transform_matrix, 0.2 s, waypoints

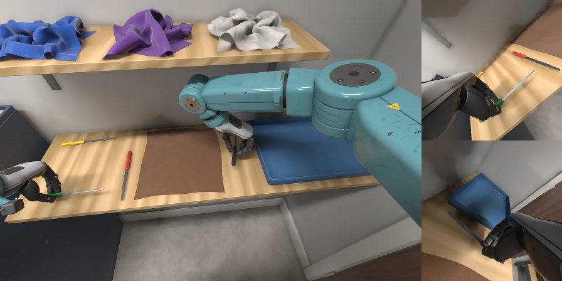R 525 -127 49, 0 0 -100, -25 -97 0, 7, tips 15 33 125, 21 55 126, 4 56 125. L 436 359 50, 0 0 -100, -100 1 0, 7, tips 15 -35 125, 20 -57 126, 4 -57 125. Base. Camera 166 -9 491, 67 -8 -74, -12 -99 0
right matrix: 0.970 -0.245 0.000 0.525 -0.245 -0.969 -0.004 -0.127 0.001 0.004 -1.000 0.049; gripper: 0.007; thumb: 0.015 0.033 0.125; index: 0.021 0.055 0.126; middle: 0.004 0.056 0.125
left matrix: -0.007 -1.000 -0.001 0.436 -1.000 0.007 -0.001 0.359 0.001 0.001 -1.000 0.050; gripper: 0.007; thumb: 0.015 -0.035 0.125; index: 0.020 -0.057 0.126; middle: 0.004 -0.057 0.125
base: 0.000 0.000 0.000

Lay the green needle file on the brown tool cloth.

right matrix: 0.970 -0.245 0.000 0.525 -0.245 -0.970 -0.004 -0.128 0.001 0.004 -1.000 0.049; gripper: 0.000; thumb: 0.017 0.052 0.118; index: 0.020 0.045 0.121; middle: 0.004 0.050 0.123
left matrix: -0.001 -1.000 0.000 0.458 -1.000 0.001 -0.001 0.280 0.001 0.000 -1.000 0.053; gripper: 0.000; thumb: 0.016 -0.051 0.119; index: 0.020 -0.047 0.121; middle: 0.004 -0.052 0.123
base: 0.000 -0.001 0.000
